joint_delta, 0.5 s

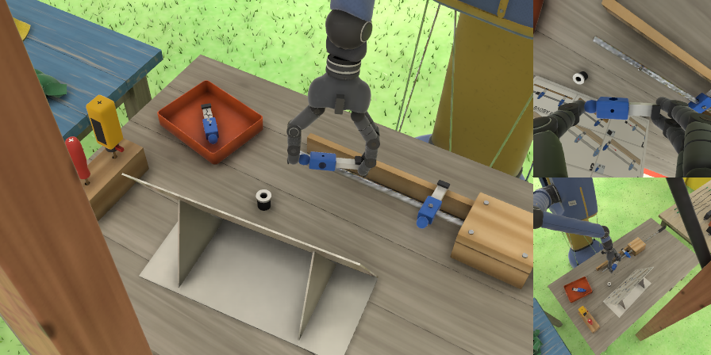R joints 122 18 -127 112 -50 3 56, 766 6 152, 26 10 -96, -56 82 -7, 113, tips 0 -71 177, 15 65 178, -15 62 178. Torso joints 680. Camera 1431 461 1043, -47 -44 -76, -65 76 -4

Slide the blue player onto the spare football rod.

R486564493513456546114485t500509501i500491500m500495500
